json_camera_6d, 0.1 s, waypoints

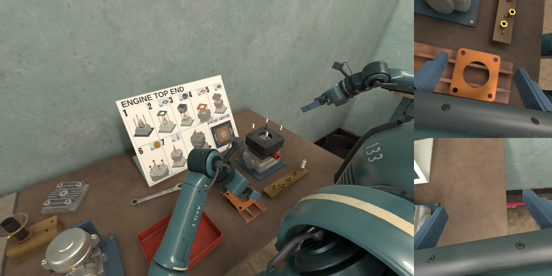R 415 -134 757, -47 28 84, 73 -40 55, 107. L 112 138 573, 56 41 72, 54 47 -69, 95. Base. Camera 525, -2 -81 -58
{"right": {"position": [0.415, -0.134, 0.757], "rotation": [-0.492, -0.870, 0.017, 0.731, -0.403, 0.550], "gripper": 0.107}, "left": {"position": [0.112, 0.138, 0.573], "rotation": [0.623, -0.781, -0.045, 0.544, 0.474, -0.693], "gripper": 0.095}, "base": [0.000, 0.000, 0.000]}

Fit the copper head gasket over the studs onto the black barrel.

{"right": {"position": [0.415, -0.133, 0.757], "rotation": [-0.493, -0.870, 0.017, 0.731, -0.403, 0.550], "gripper": 0.107}, "left": {"position": [0.112, 0.151, 0.588], "rotation": [0.619, -0.784, -0.043, 0.547, 0.471, -0.692], "gripper": 0.095}, "base": [0.000, 0.000, 0.000]}
